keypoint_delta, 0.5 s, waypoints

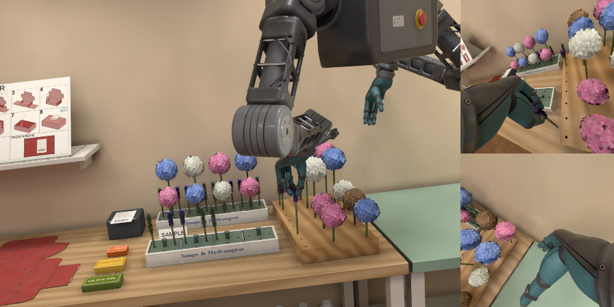R 487 277 1638, -19 84 -52, -20 48 85, 96, tips 15 -12 123, 21 106 124, 4 106 125, -13 107 122. L 140 406 1263, 1 100 0, 64 0 -77, 8, tips 15 -33 125, 24 -57 125, 7 -55 125, -10 -41 63. Base. Camera 617, -2 21 98, 99 11 0

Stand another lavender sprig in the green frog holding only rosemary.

R500500500 L330498604499501509509501497t500496499i499501499m500502499r500500501 B500500500
